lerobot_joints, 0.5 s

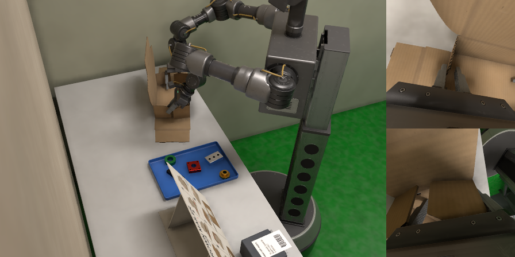R joints 80 32 -102 75 -58 22 31, 556 -188 19, -15 47 -87, -97 -26 2, 104. L joints 96 -11 -126 98 -73 -29 36, 543 36 55, 57 15 -81, 25 -97 0, 20. Torso joints 712. Base. Camera 86 1541 1370, 16 -72 -68, -97 -23 1
{"right_j1.pos": 80.0, "right_j2.pos": 31.9, "right_j3.pos": -102.0, "right_j4.pos": 75.2, "right_j5.pos": -57.6, "right_j6.pos": 22.4, "right_j7.pos": 31.3, "right_grip.pos": 95, "left_j1.pos": 95.9, "left_j2.pos": -10.8, "left_j3.pos": -126.5, "left_j4.pos": 97.6, "left_j5.pos": -72.5, "left_j6.pos": -29.1, "left_j7.pos": 36.2, "left_grip.pos": 18, "t1.pos": 711.6, "forward.pos": 0.0, "left.pos": 0.0, "turn_left.pos": 0.0}

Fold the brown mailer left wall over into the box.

{"right_j1.pos": 79.7, "right_j2.pos": 29.9, "right_j3.pos": -103.2, "right_j4.pos": 71.9, "right_j5.pos": -58.8, "right_j6.pos": 24.3, "right_j7.pos": 30.7, "right_grip.pos": 95, "left_j1.pos": 107.3, "left_j2.pos": -4.3, "left_j3.pos": -123.7, "left_j4.pos": 112.8, "left_j5.pos": -71.6, "left_j6.pos": -20.7, "left_j7.pos": 40.6, "left_grip.pos": 0, "t1.pos": 711.3, "forward.pos": 0.0, "left.pos": 0.0, "turn_left.pos": 0.0}
